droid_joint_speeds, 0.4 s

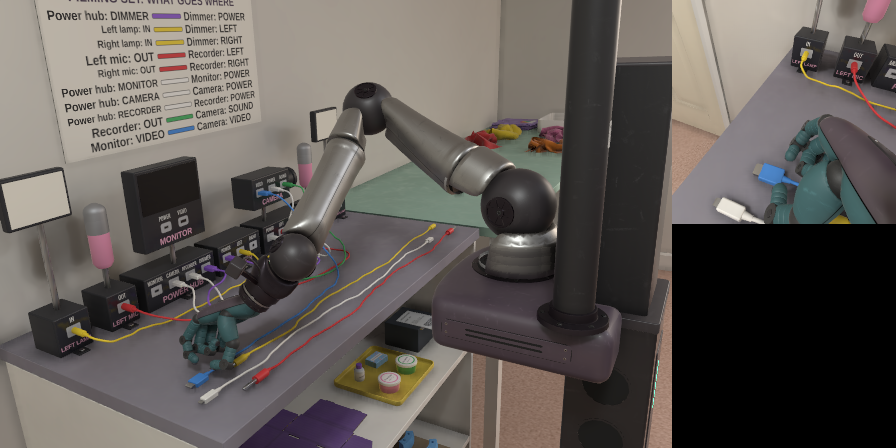R joints 14 67 61 116 40 -44 -37, 469 328 19, -2 50 -87, 100 3 0, 16, tips 17 25 107, 17 68 108, 7 44 74, -10 40 67, -21 40 59. Torso joints 621. Base. Camera -188 905 519, 53 -80 -30, -84 -54 -5

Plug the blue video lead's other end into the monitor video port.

[-0.02, 0.06, -0.03, -0.02, -0.06, -0.03, 0.03, 0.84, 0.000, 0.000, 0.000, 0.000, 0.000, 0.000, 0.000, 0.000, 0.000, 0.000, 0.000, 0.000, 0.000, 0.000, 0.000, 0.000, 0.000, 0.000, 0.000]
